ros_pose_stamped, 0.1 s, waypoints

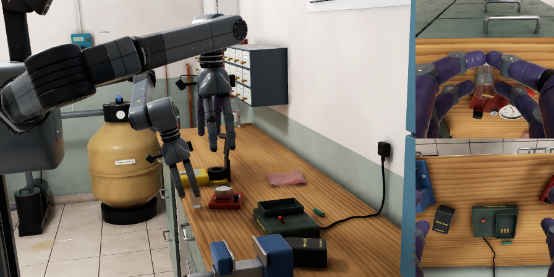R 547 -286 292, 0 0 -100, 0 100 0, 151, tips 22 -87 176, 22 87 176, -22 87 176, -22 -87 176. L 499 -40 65, 23 -1 -97, 4 100 0, 0, tips 22 10 173, 22 -7 171, -22 -22 176, -22 23 176. Camera 322 -1485 578, 16 96 -23, 98 -18 -5
right_pose: {position: {x: 0.5472, y: -0.2862, z: 0.2915}, orientation: {x: 0.000, y: -1.000, z: 0.000, w: 0.000}}
right_gripper: {position: 0.1513}
right_thumb: {thumb_x: 0.0221, thumb_y: -0.0874, thumb_z: 0.1760}
right_index: {index_x: 0.0221, index_y: 0.0872, index_z: 0.1761}
right_middle: {middle_x: -0.0221, middle_y: 0.0872, middle_z: 0.1761}
right_ring: {ring_x: -0.0221, ring_y: -0.0872, ring_z: 0.1761}
left_pose: {position: {x: 0.4989, y: -0.0405, z: 0.0647}, orientation: {x: 0.019, y: 0.993, z: -0.004, w: 0.114}}
left_gripper: {position: 0.0000}
left_thumb: {thumb_x: 0.0221, thumb_y: 0.0098, thumb_z: 0.1726}
left_index: {index_x: 0.0221, index_y: -0.0074, index_z: 0.1713}
left_middle: {middle_x: -0.0221, middle_y: -0.0224, middle_z: 0.1761}
left_ring: {ring_x: -0.0221, ring_y: 0.0227, ring_z: 0.1761}

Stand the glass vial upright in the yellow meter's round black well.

right_pose: {position: {x: 0.5467, y: -0.2860, z: 0.2919}, orientation: {x: 0.000, y: -1.000, z: 0.000, w: 0.000}}
left_pose: {position: {x: 0.5000, y: -0.0360, z: 0.0770}, orientation: {x: 0.015, y: 0.993, z: 0.000, w: 0.114}}
left_thumb: {thumb_x: 0.0221, thumb_y: 0.0086, thumb_z: 0.1716}
left_index: {index_x: 0.0221, index_y: -0.0056, index_z: 0.1705}
left_middle: {middle_x: -0.0221, middle_y: -0.0055, middle_z: 0.1703}
left_ring: {ring_x: -0.0221, ring_y: 0.0057, ring_z: 0.1702}
